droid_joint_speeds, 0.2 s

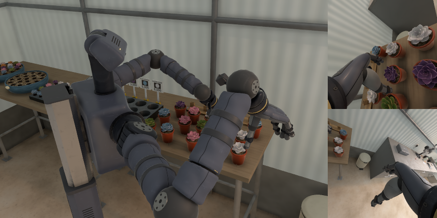R joints 62 100 -18 113 101 -92 20, 364 -451 389, 0 0 -100, 100 0 0, 96, tips 15 -12 123, 21 106 124, 4 106 125, -13 107 122, -28 104 102. L joints 99 18 -108 98 54 -68 63, 581 17 116, 11 26 -96, -92 40 0, 83, tips 15 2 124, 24 -95 126, 6 -95 125, -10 -40 66, -22 -39 60. Torso joints 649. Base. Camera -157 -937 875, 36 79 -49, 89 -44 -6

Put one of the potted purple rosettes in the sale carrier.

[-0.01, -0.01, 0.01, 0.00, -0.01, -0.01, 0.00, 0.00, 0.000, 0.000, 0.000, 0.000, 0.000, 0.000, 0.000, 0.000, 0.000, 0.000, 0.000, 0.000, 0.000, 0.000, 0.000, -0.09, -0.02, -0.04, -0.03, -0.10, 0.04, 0.05, 0.14, 0.000, 0.000, 0.000, 0.000, 0.000, 0.000, 0.000, 0.000, 0.000, 0.000, 0.000, 0.000, 0.000, 0.000, 0.000, 0.000, 0.000, 0.000, 0.00]
